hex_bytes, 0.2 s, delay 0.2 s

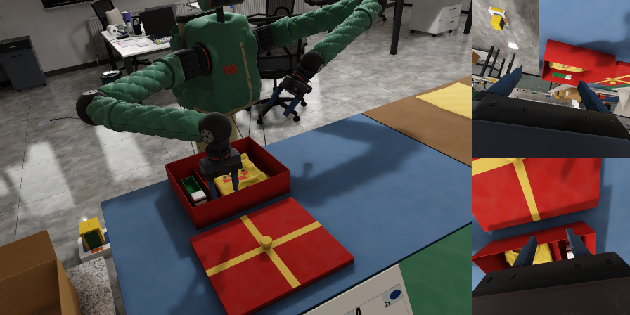R -98 627 816, 0 100 1, -90 1 -43, 59. L 104 573 1244, -67 67 -32, 43 0 -90, 110. Camera 761, -5 53 84, 99 10 0

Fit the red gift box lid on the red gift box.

99978C813800800800775800800800800800800000
